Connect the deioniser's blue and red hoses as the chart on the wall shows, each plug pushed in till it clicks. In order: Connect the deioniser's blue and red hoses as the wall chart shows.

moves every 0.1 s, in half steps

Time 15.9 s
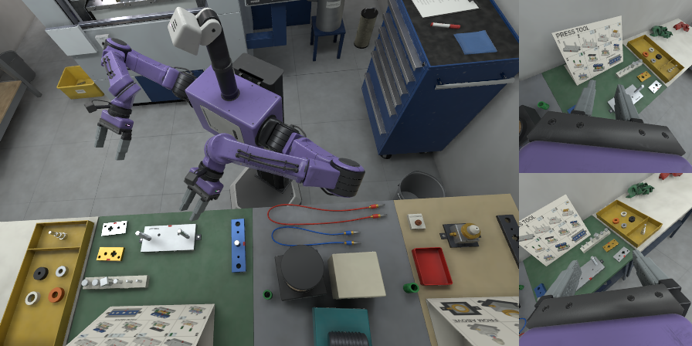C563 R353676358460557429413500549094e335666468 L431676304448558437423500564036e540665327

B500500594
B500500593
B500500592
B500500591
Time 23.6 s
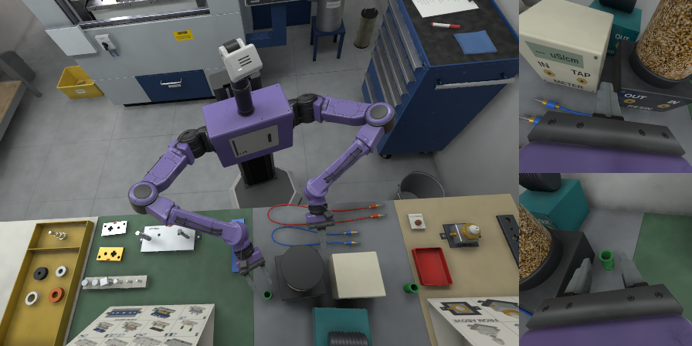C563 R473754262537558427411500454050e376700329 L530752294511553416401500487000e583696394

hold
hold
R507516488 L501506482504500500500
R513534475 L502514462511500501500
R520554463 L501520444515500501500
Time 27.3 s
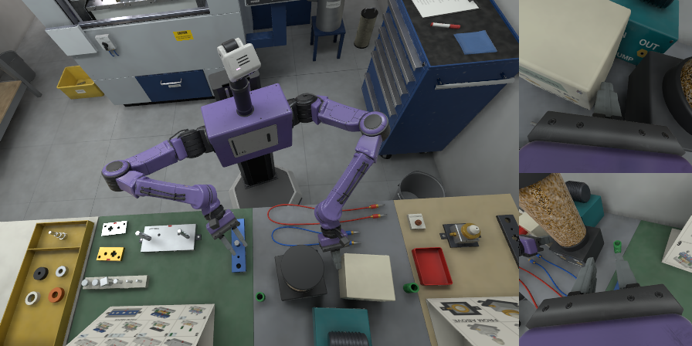C563 R457725289548556433419500441036e351697350 L542759278516563424402500479000e578699386

hold
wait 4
R511502497
R512502495
R514502496
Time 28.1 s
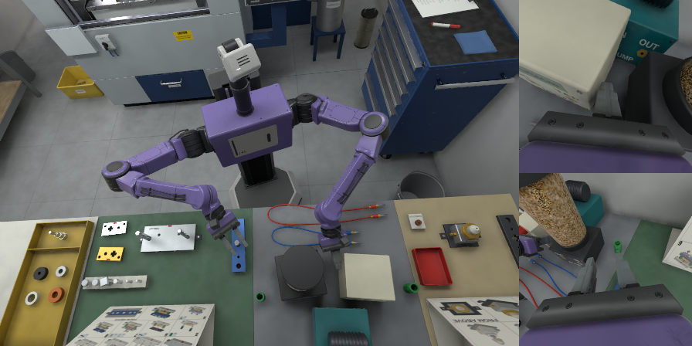C563 R457725289548557433419500441036e351697350 L542759278516563424402500479000e578698386

hold
hold
hold
L527502492
L530502491
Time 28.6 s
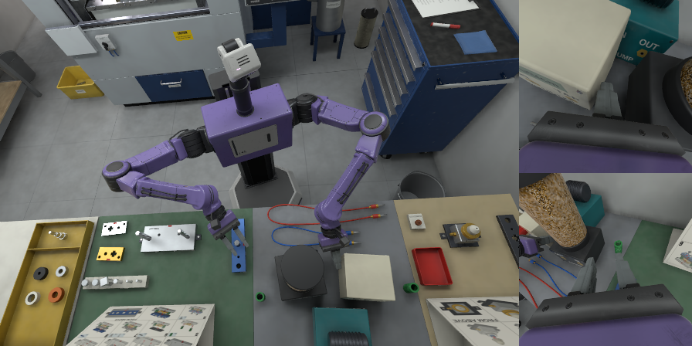C563 R458725289548557433419500441036e352696349 L542759278516563424402500480000e578698386

L533502493
L536502492
hold
L532502492
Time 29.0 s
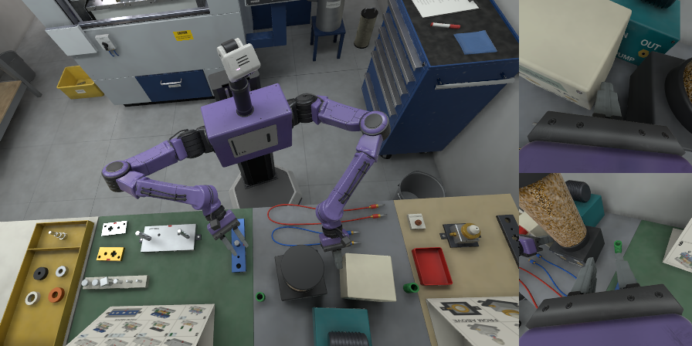C563 R458725289548557433419500441036e352696349 L543759278516564424402500480000e579699387

L511502492
L488502493498498499500
L474502493494508499500
L461502492487522502500
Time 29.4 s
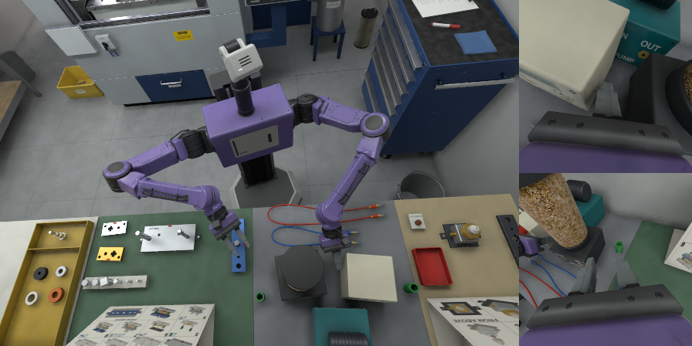C563 R459725288548557434419500441036e352696349 L542760277515562423402500481000e578699386

L459500496481534501500
L461498497477540504500
R497500501 L463500496477542504500
R500500500 L466502495479540505500
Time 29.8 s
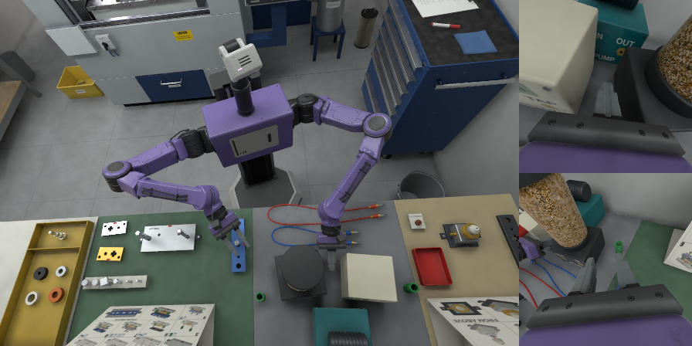C563 R459725289548557434419500441036e352697349 L535759276496553415400497503000e581703389

L464502494485532503500
L465502493490520501500
L470500493495510502500
L476498494497504501500
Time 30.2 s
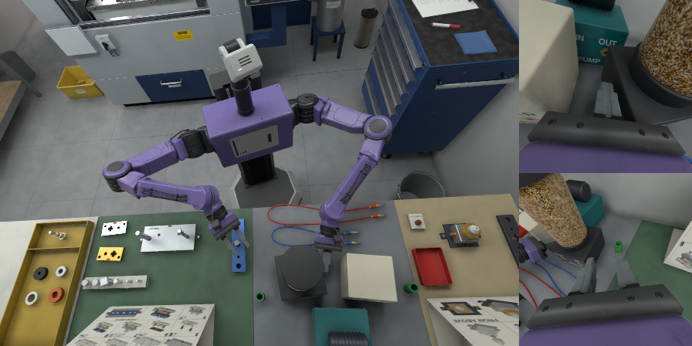C563 R458725289548557433419500441036e352697349 L529760275485547413401496515000e582707389

L481500497
L480500498
L476500498
L470500497
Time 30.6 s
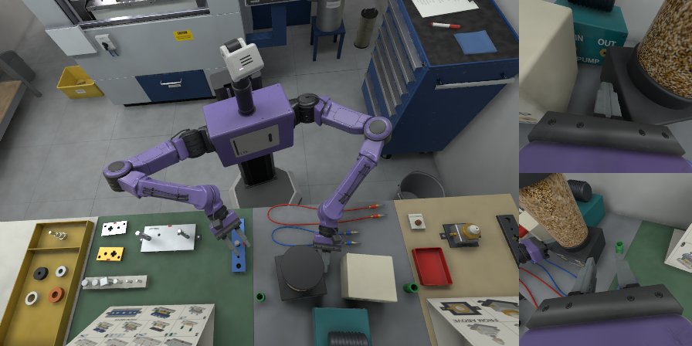C563 R459725289548557434419500441036e352697349 L529760275487547413401496513000e582707388

L465500497
L461500497
R492502498501500498500 L455500496
L448500495
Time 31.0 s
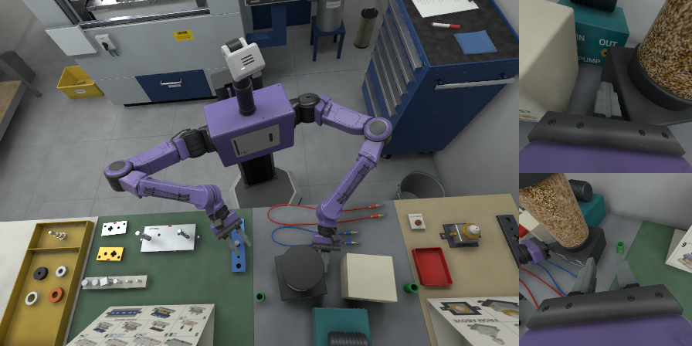C563 R460725289548557434419499441036e352697349 L529760275489547412401496510000e581708387

R489502496 L442500493
L437500495
R489502496 L490500497501500498510 B500500500
L489500496501502498505
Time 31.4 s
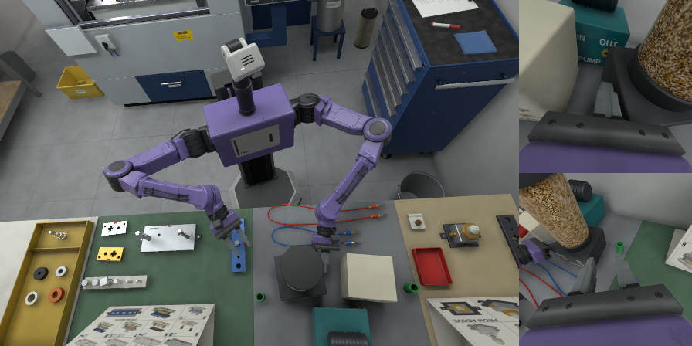C563 R460725289548557434419500441036e352697349 L530760275491547412400496508007e581708387

R492502498 L490500497
hold
L489498496500504500500
R501500498 L491500500502504501500
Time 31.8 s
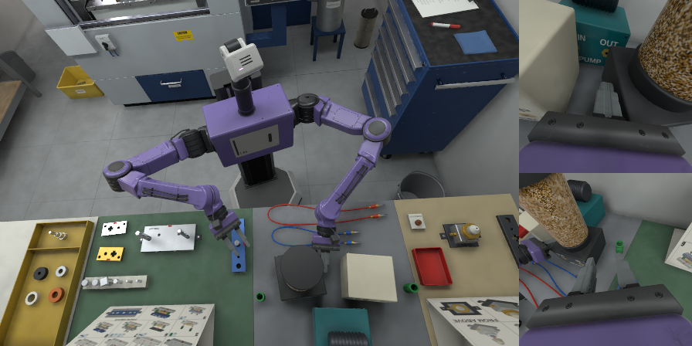C563 R459725289548557434419500441036e352697349 L529760275491547412400497509000e581707387

L493502508507504499500
L497506514515508497500
R497500501 L498512517528512495500
L497516519538514493500
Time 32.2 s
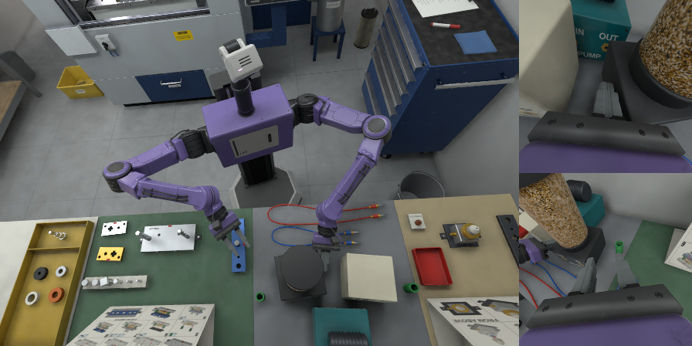C563 R459725288549557434419500441036e352697349 L529761277488556418401497512000e581704387

L497516514544514494500
L497514510547514494500
L498512508547514494500
L496512507544514494500
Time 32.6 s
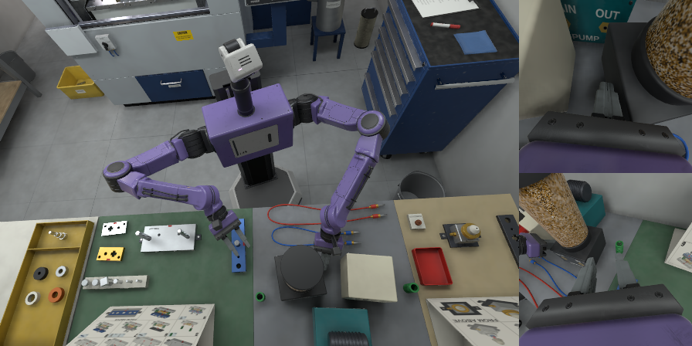C563 R459725289549557434419500441036e352697349 L529763279485576436402497519000e574694384

L493510508536512497500
R498500499 L488508505526510498500
L484504500516506500500
L479502497
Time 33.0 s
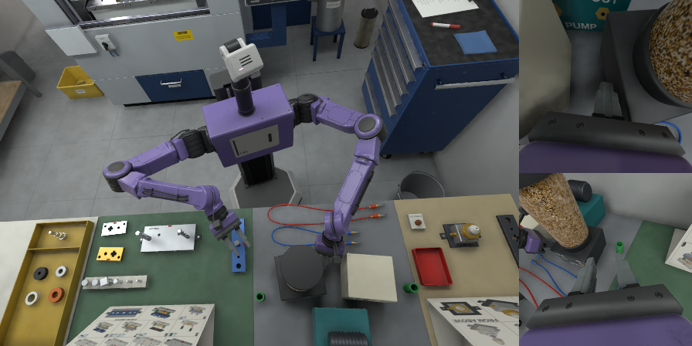C563 R460725289549557434419500441036e352697349 L529764279483584449403495523000e571694381

L475502496
L472502494500502500500
L467502493
R490502497 L462500490
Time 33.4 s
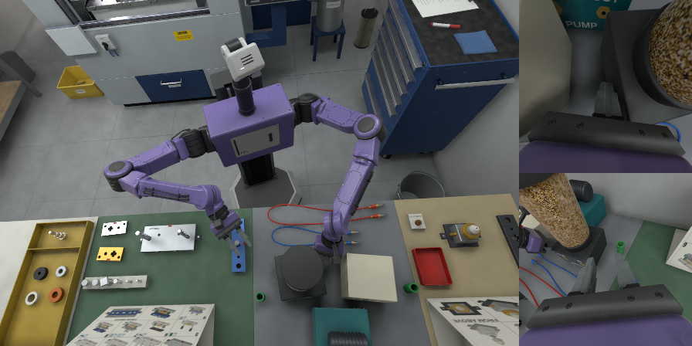C563 R460725289549557434419500441036e352697349 L528764279485585449402495522000e570693380

L456500489
L452500487
hold
L489500496501500498500 B500500500
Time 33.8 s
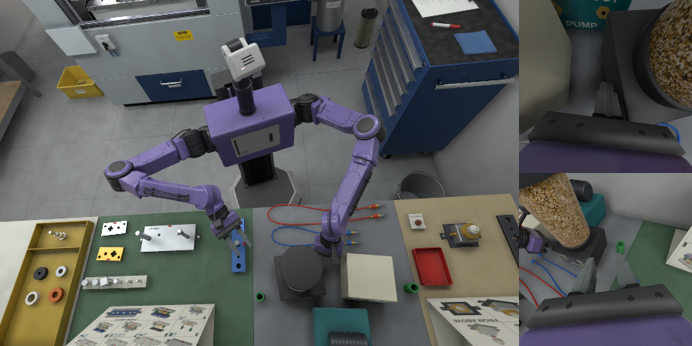C563 R460725289549557434419500441036e352697349 L528764279486585450402496520000e569692379

hold
hold
hold
L491500495
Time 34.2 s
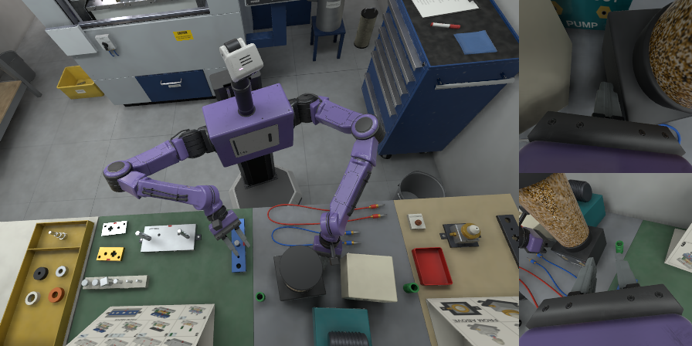C563 R459725289549557434419500441036e352697349 L528764279488586450402497520000e568692379

R499502497500500500495
R508504481500492500500
R521510457500480500493
R538516430500466500500
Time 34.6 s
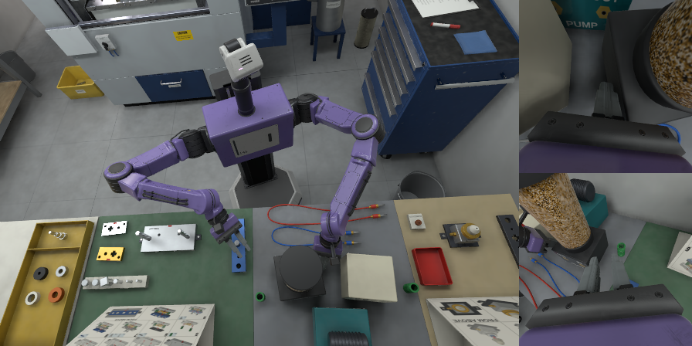C563 R462726285552557437423500436024e353697348 L528764279487586450402497520000e569692379

R546522411502456501494
R549522402500452500500 L490500497
R551522398500450500493
R553522399500450500500
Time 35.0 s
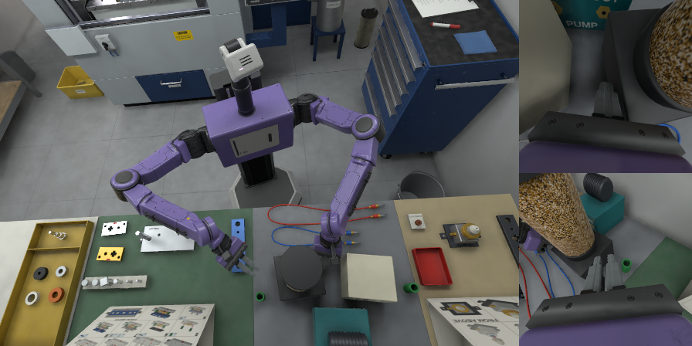C563 R471730269567559454443500418011e361697340 L528764279487586450402497520000e569692379

R553522399500450500496
R553522399500450500500
R556526398499450497495
R560536407499452497500
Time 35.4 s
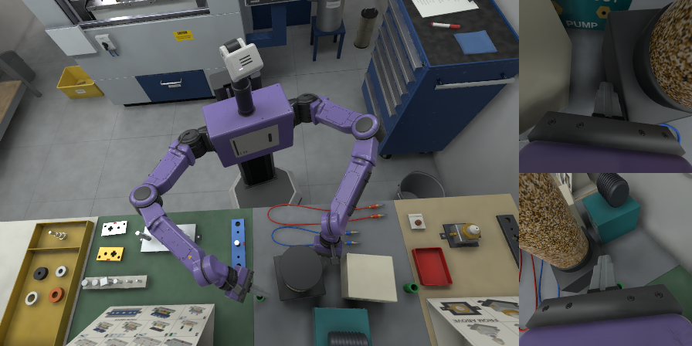C563 R480734253576560475469500405000e377703328 L528764279487586450402497520000e569692379

R568552419499458497500
R568564444499468497500
R564572467
R558576486499492497500
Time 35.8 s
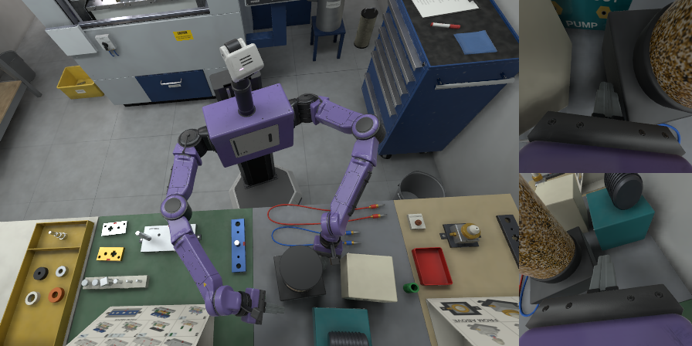C563 R491744244580559489486501401000e401712321 L528764279487586450402497520000e569692379

R551576494
R539574499
R525566500
R509548500
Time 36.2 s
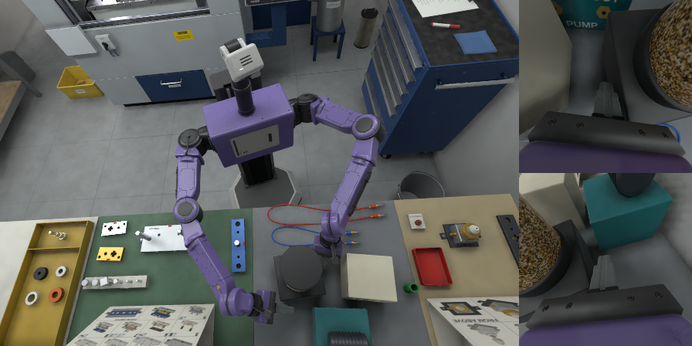C563 R498756243580559489487500401000e409719321 L528764279487586450402497520000e569692379

R500526500500500500500
R498510499
hold
hold
